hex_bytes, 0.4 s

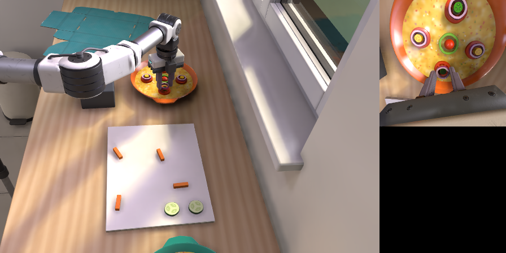R -15 760 944, 0 100 -1, 88 1 48, 32. Base. Camera 815, 7 71 70, 100 -10 0

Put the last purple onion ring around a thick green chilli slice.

7FB8068778008008009FC800800800
